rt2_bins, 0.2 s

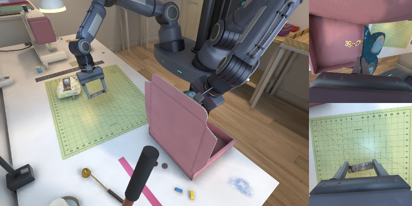R 580 -88 104, -5 25 -97, 100 -6 -6, 73. L 343 309 190, 0 -46 -89, 0 -89 46, 4. Base. Camera 768 610 621, -47 -60 -65, -80 60 2

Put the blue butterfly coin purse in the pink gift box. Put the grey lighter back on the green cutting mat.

0 140 137 124 109 120 166 91 128 155 110 138 127 128 255 128 128 128
